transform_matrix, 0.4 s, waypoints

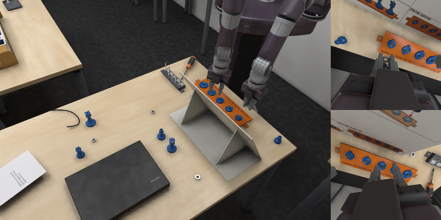R 359 -207 107, 0 0 -100, -31 -95 0, 36. L 434 -58 105, -1 1 -100, -63 -78 -1, 19. Base. Camera 1258 -327 942, -66 -9 -75, -14 99 0
right matrix: 0.951 -0.310 -0.002 0.359 -0.310 -0.951 0.000 -0.207 -0.002 0.001 -1.000 0.107; gripper: 0.036
left matrix: 0.778 -0.629 -0.008 0.434 -0.629 -0.778 0.015 -0.058 -0.015 -0.006 -1.000 0.105; gripper: 0.019
base: 0.000 0.000 0.000

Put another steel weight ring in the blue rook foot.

right matrix: 0.942 -0.335 0.001 0.321 -0.335 -0.942 -0.004 -0.307 0.002 0.003 -1.000 0.098
left matrix: 0.772 -0.635 0.001 0.435 -0.635 -0.772 0.004 -0.087 -0.001 -0.004 -1.000 0.059; gripper: 0.000
base: 0.001 0.000 0.000
